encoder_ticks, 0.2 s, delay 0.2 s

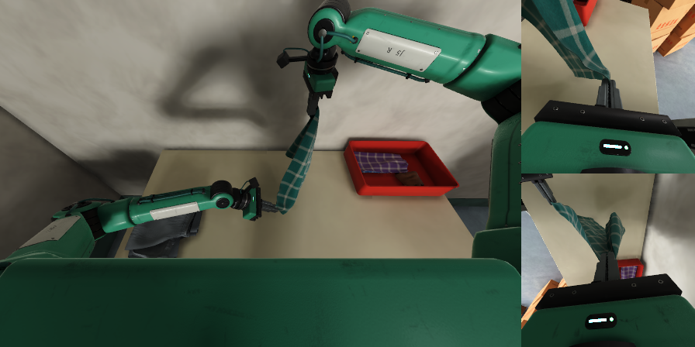R joints 101 35 -88 99 -85 98 -31, 594 -153 492, 5 -7 -100, 99 10 4, 2. L joints 41 37 -80 116 66 -34 -22, 402 -50 205, 2 -83 -56, -100 -4 2, 2. Torso joints 836. Base. Head 0 54. Camera 129 0 817, 58 0 -82, 0 -100 0
3193,2445,1042,3173,1086,3167,1691,2,2518,2474,1137,3368,2797,1667,1801,2,836,0,0,2048,2048,2668

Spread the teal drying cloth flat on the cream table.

3181,2469,1034,3166,1101,3130,1839,2,2491,2501,1170,3459,2647,1566,1967,3,836,0,0,2048,2047,2668
